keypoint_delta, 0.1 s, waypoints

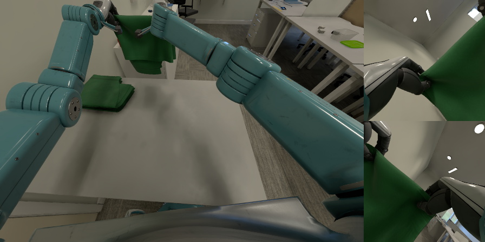R -89 180 643, -7 70 71, -7 -72 70, 1, tips 19 42 123, 21 60 126, 3 56 125. L -289 179 668, -2 69 72, 2 72 -69, 1, tips 18 -42 122, 22 -60 126, 3 -57 124. Base. Head -6 54. Camera 522, 0 81 58, 100 0 0

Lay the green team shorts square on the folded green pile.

R499498499501498503501504497t502533481i498471486m501486493 L498501500501496503501502496t502470483i497529486m501512494 B512552502 E502500
